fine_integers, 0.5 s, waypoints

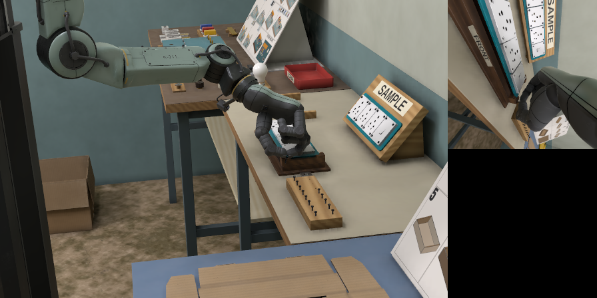R 502 66 43, 16 -67 -72, 97 24 0, 0, tips 22 47 128, 25 64 131, 8 52 83, -14 49 74. Base. Camera 528 -1388 619, -10 93 -36, 99 9 -4
50187,6572,4255,15272,19434,-6165,0,2205,4659,12848,2488,6422,13089,832,5237,8252,-1368,4898,7364,0,0,0

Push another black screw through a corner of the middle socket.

50137,6862,4185,16211,20630,-5062,0,2229,4833,12709,2482,6196,12969,825,5234,8302,-1368,4998,7264,8,-1,2
